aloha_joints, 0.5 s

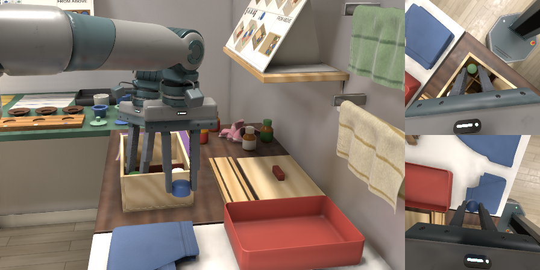R joints 122 60 -125 103 -76 81 -52, 571 -420 164, 0 0 -100, -100 1 0, 36. L joints 86 -2 -88 88 96 -82 -47, 492 -190 90, -17 -17 -97, -70 71 0, 33. Torso joints 625. Base. Camera 476 -1122 532, 18 92 -35, 98 -19 0
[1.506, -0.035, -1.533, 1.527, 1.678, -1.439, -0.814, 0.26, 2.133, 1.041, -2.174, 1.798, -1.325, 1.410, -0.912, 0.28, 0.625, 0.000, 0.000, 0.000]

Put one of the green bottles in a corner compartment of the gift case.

[1.545, -0.024, -1.493, 1.526, 1.717, -1.480, -0.818, 0.26, 2.133, 1.041, -2.174, 1.798, -1.325, 1.410, -0.912, 0.24, 0.625, 0.000, 0.000, 0.001]
